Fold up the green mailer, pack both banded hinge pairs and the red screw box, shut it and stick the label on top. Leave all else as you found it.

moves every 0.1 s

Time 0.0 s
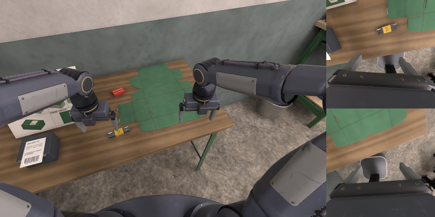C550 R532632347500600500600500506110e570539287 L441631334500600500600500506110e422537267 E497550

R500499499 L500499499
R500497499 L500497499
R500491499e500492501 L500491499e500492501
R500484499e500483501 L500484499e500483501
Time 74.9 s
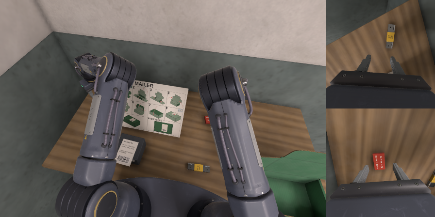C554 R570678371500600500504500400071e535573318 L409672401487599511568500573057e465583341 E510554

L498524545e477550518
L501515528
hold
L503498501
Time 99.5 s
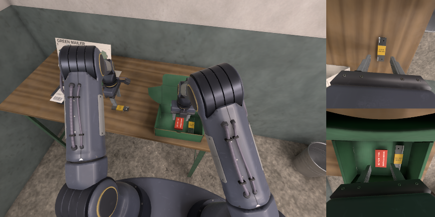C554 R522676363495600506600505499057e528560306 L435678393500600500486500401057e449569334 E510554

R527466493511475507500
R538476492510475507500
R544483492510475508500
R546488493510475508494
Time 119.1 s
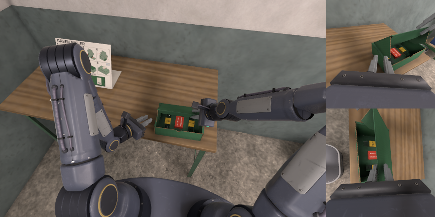C554 R535659357466579550514451586018e582548291 L481666357560543567574500433017e441566332 E510554

R500521486519500496500e500514520 L461498507504510511500
R499520488518500497514e501520527 L458504510516508513500
R499517490512501498500e501520525 L457507511522507513500
R499513491505501499540 L457506511523507513500
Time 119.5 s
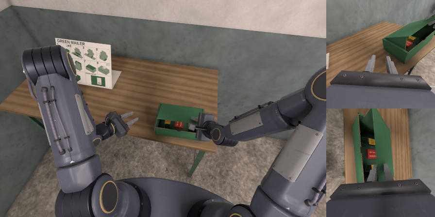C554 R535666352470568567512433573019e582555300 L463668361560539569563529428030e432566329 E510554

R498510491492500501540 L456506510524507513500
R498508490481500503540 L455506510524507513500e480529510
R497504489476500504535 L456506510523506513500
R497503486474500504500 L456507511523506514500
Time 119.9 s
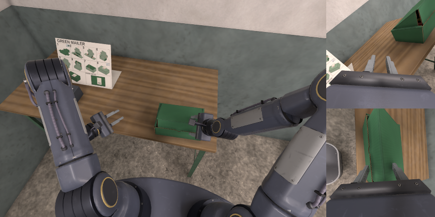C554 R534669349467580551514451586069e582553298 L446670365561528574549560437030e423578333 E510554

R497504484475500504500 L456507511523506514500
R497507482478500504500 L456506511523507513500
R497511485485500503500 L457506510523507513500
R499514490492500502500 L457506510523507513500e473531494
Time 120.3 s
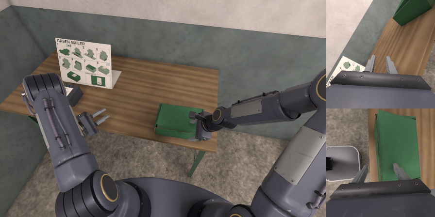C554 R532673342463590524516481597075e582553298 L424674370566513574525589461030e412590333 E510554

R499516493 L457506510523506513500e468529487
R500514495 L457506511523506513500e465531482
R500510497 L456506511523506513500e469534482
R501507499 L459505510521506512500e472533480
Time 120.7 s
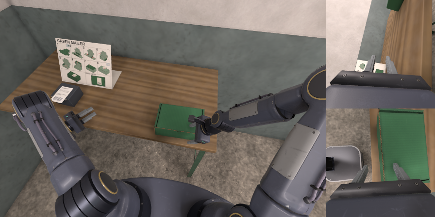C554 R532678341462590523516482597075e583557302 L406677375571502570505600492030e399604326 E510554

R501504499 L474503505513504508500e480522484
R501501499 Le494508495
R501490499499499500500 L501499501501499501500
R501480500498501501500
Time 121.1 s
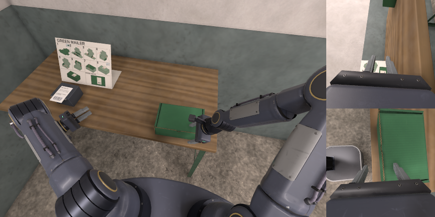C554 R532677341462590523516482597075e583556301 L401678376573500568500600500030e394609322 E510554

R502480505497511504500
R505488511494521508500
R506493514492525510500 L501499499
R506494515490526510500
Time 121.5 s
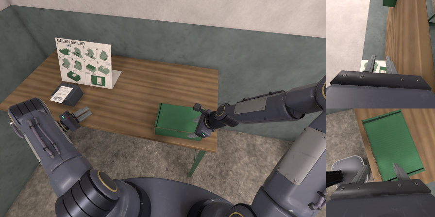C554 R534670346459588525545495589075e585554297 L401677376573500569500600500030e394609322 E510554

R506493514489526508500
R506493515488526506500
R506493514487525504500
R506494514486525502500
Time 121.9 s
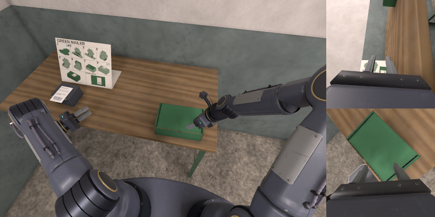C554 R536668353462589524575515565075e579552297 L401677376573500569500600500030e394609322 E510554

R506494514486525499500
R505494514486525496500e451492507
R505493514486525494500e447496507
R506493514486524492500e447501507
